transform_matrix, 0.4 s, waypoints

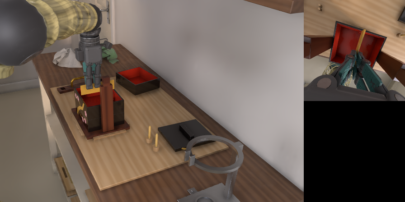R 585 37 1028, 0 0 -100, 22 -98 0, 3. Base. Camera 524 -967 1517, 23 84 -49, 97 -25 4
matrix: 0.976 0.217 0.002 0.585 0.217 -0.976 0.000 0.037 0.002 0.000 -1.000 1.028; gripper: 0.003
base: 0.000 0.000 0.000

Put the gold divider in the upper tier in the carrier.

matrix: 0.976 0.217 0.001 0.585 0.217 -0.976 0.002 0.037 0.002 -0.002 -1.000 1.024; gripper: 0.000
